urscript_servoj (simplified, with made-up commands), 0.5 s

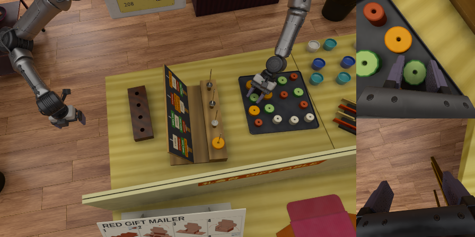R joints 5 61 -24 112 56 -86 31, 376 -413 88, 0 0 -100, 0 100 0, 94. L joints 23 78 -74 100 134 -13 96, 368 416 29, 43 -51 -74, -76 -65 0, 41. Torso joints 434. Base. Camera 877 36 1047, -41 1 -91, 15 99 -5
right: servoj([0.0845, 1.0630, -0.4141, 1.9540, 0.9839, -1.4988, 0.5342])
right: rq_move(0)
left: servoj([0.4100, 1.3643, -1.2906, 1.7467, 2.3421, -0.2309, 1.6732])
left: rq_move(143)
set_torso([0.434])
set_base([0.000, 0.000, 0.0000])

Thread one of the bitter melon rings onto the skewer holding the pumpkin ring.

right: servoj([0.0853, 1.0629, -0.4141, 1.9534, 0.9841, -1.4991, 0.5336])
left: servoj([0.5122, 1.4264, -1.3302, 1.8259, 2.2211, -0.2961, 1.8003])
left: rq_move(155)
set_base([0.000, 0.000, -0.0002])
